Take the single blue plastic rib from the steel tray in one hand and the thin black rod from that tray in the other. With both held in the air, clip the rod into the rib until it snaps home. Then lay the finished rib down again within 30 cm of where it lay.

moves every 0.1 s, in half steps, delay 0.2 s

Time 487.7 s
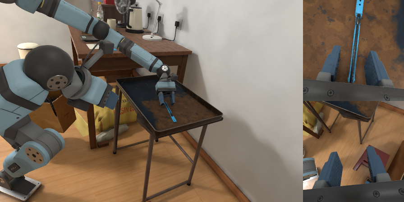C530 R480563351536567565588498453045e384583288 L535618445517566427402501478045e439548505

L489456548e483468538
L485440566e473458549
L484440568
L488452551
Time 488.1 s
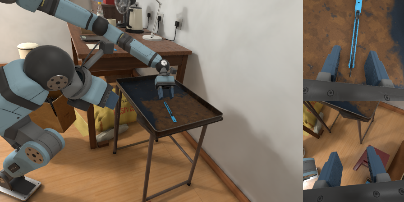C530 R480563351536567565588499453045e384583288 L533609455517566427402501478045e436541513

L493472530
L497488512
L498498504
hold
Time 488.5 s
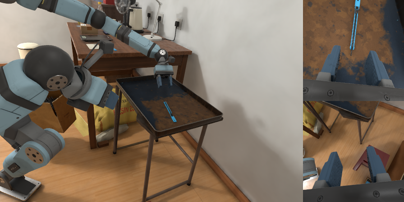C530 R480563351536567565588499453045e384583288 L531602462517566427402501478045e432536518

hold
hold
hold
hold
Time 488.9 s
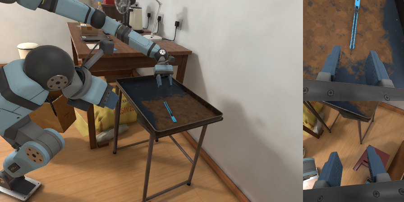C530 R480563351536567565588499453045e384583288 L531602462517566427402501478045e432536518

hold
hold
hold
hold
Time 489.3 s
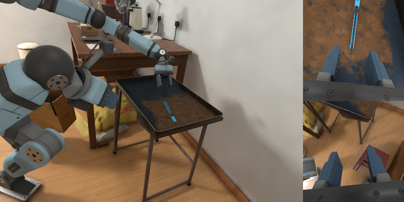C530 R480563351536567565588499453045e384583288 L531602462517566427402501478045e432536518

hold
hold
hold
hold
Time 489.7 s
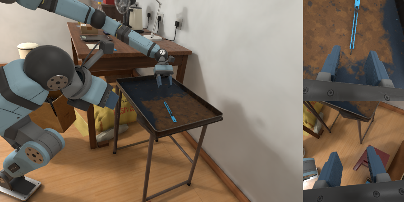C530 R480563351536567565588499453045e384583288 L531602462517566427402501478045e432536518

done
